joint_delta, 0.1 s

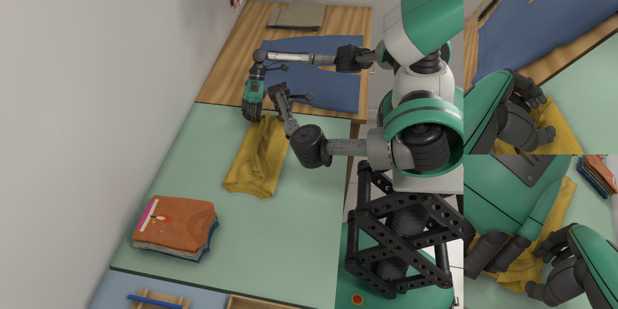R joints 51 39 -35 70 86 -87 -78, 543 -246 30, 1 0 -100, 0 100 0, 37, tips 15 21 124, 21 72 125, 4 73 126, -13 73 122, -28 75 109. L joints 75 -8 -86 62 82 -51 -26, 433 -251 28, 0 -1 -100, 0 100 -1, 35, tips 15 -22 124, 21 -72 126, 4 -73 125, -13 -73 122, -27 -75 109. Torso joints 234. Base. Camera 267 1043 1067, 21 -70 -68, -97 -24 -6

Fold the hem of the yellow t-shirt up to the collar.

R498498499495498504496501t500499500i500500500m500501500r500501500l500500500 L497500499498499502497501t500500501i500500500m500500500r500500500l500500500
